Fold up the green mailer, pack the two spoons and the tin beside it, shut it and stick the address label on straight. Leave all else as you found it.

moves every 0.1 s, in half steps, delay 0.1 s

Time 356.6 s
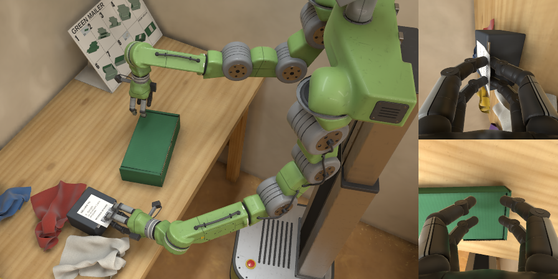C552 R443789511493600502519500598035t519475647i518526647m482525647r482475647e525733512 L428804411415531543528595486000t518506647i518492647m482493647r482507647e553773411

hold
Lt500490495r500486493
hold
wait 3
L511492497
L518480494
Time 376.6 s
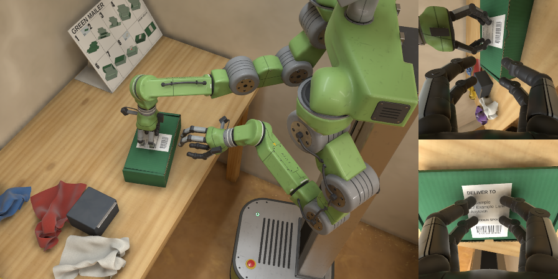C552 R451801486497600501516500599035t519475647i518526647m482526647r482475647e528739501 L485785467415549519548587494038t518527646i518473647m482474646r482527646e583763393

R506510502
R506498502m500499500r500499500
R508486500
R521480497
R536482495
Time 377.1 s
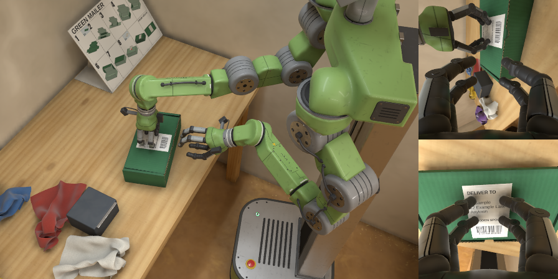C552 R451801486498600501516500599034t519475647i518525647m482525647r482475647e529739501 L485786467415549519548587494038t518527646i518473647m482474646r482527646e583763393

R534500496
R519516499
R506524502
R499524502
R499514502
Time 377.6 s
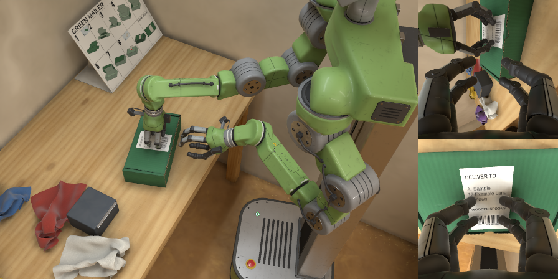C552 R457802485497600501516500599034t519475647i518525647m482525647r482475647e534741502 L486785467415549519548587494038t518527646i518473647m482474646r482527646e583763393

R504512501i500501500
R504498501m500501500
R506484500
R521478497t499500500
R538482496
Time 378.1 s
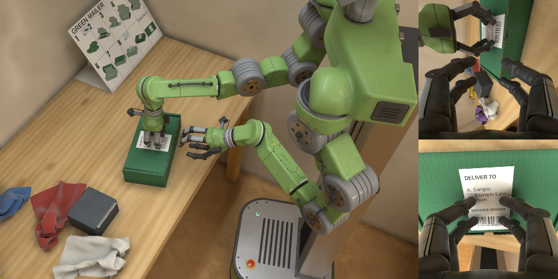C552 R457801485497600501516500599034t519475647i518525646m482525646r482475646e534741502 L485786467415549519548587494038t518527646i518473647m482474646r482527646e583763393

R536500497
R519516499
R506526500
R500526500t501500500
R500514500
